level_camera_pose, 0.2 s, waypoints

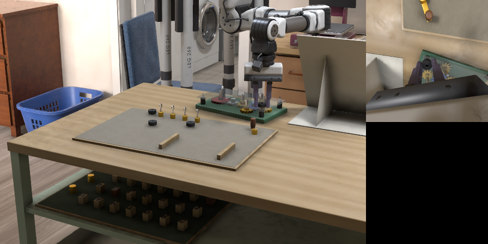R 234 542 1758, 0 100 -1, -99 0 11, 24. Base. Camera 604, 0 32 95, 100 1 0
R559636690500600499401500511024 B500500500

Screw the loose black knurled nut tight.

R559635690500600500415500553000
